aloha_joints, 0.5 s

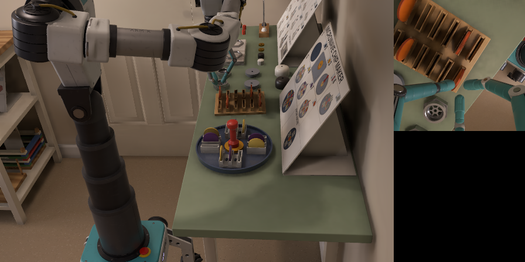R joints 76 -7 -87 79 -105 93 84, 383 236 943, -1 -1 -100, -100 -3 1, 16, tips 0 -15 200, 12 7 199, -12 8 200. Torso joints 430. Base. Camera 498 -1119 1680, -12 81 -57, 99 9 -9
[1.331, -0.131, -1.510, 1.375, -1.829, 1.619, 1.459, 0.09, 0.000, -0.015, 0.200, 0.012, 0.007, 0.199, -0.012, 0.008, 0.200, 0.430, 0.000, 0.000, 0.000]

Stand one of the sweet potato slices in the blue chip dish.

[1.327, -0.131, -1.513, 1.379, -1.838, 1.612, 1.480, 0.09, 0.000, -0.014, 0.200, 0.011, 0.007, 0.199, -0.012, 0.007, 0.199, 0.430, 0.000, 0.000, 0.000]
